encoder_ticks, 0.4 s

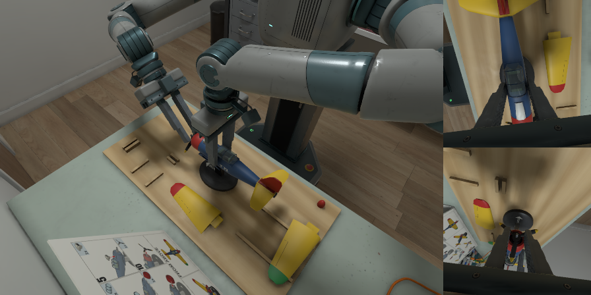R joints 60 38 -61 115 -92 65 154, 546 -10 903, 2 71 -71, -100 -3 -6, 28. L joints 104 28 -107 111 -82 76 -9, 545 95 909, 0 0 -100, 100 1 0, 42. Torso joints 645. Base. Camera 833 349 1427, -47 -40 -79, -67 74 2
2734,2482,1349,3355,996,2784,3798,28,3232,2367,830,3316,1111,2915,1950,42,645,0,0,2048

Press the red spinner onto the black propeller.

2740,2503,1361,3363,1019,2792,3790,28,3233,2367,830,3317,1110,2915,1950,27,645,0,0,2048
